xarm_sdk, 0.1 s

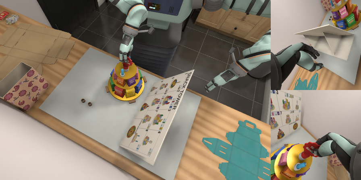R 417 -113 261, 10 0 -100, 95 -30 9, 0, tips 12 36 104, 19 45 105, 6 46 105. L 460 290 239, 0 0 -100, -71 71 0, 25, tips 12 -21 104, 20 -58 105, 5 -58 105. Base. Camera 831 -9 825, -43 -5 -90, -20 98 4
right.set_servo_cartesian([417.3, -112.8, 260.8, 174.8, -1.6, 72.4])
right.set_gripper_position(0)
right.move_thumb(11.8, 35.9, 103.8)
right.move_index(19.3, 45.3, 105.5)
right.move_middle(6.0, 46.2, 104.6)
left.set_servo_cartesian([460.3, 290.0, 238.8, -180.0, 0.1, -135.1])
left.set_gripper_position(261)
left.move_thumb(12.4, -20.7, 104.3)
left.move_index(20.4, -58.0, 105.3)
left.move_middle(5.2, -58.2, 105.3)
base.move(0.0, 0.0, 0.0)

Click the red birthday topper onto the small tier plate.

right.set_servo_cartesian([418.0, -113.2, 263.7, 174.9, -1.5, 72.4])
right.move_thumb(18.7, 70.7, 80.8)
right.move_index(14.8, 25.4, 95.0)
right.move_middle(4.0, 27.1, 93.1)
left.set_servo_cartesian([460.8, 290.0, 239.0, -180.0, 0.1, -135.1])
left.move_thumb(12.5, -20.8, 104.3)
left.move_index(20.3, -58.1, 105.3)
left.move_middle(5.2, -58.7, 105.3)
base.move(0.1, 0.1, 0.0)
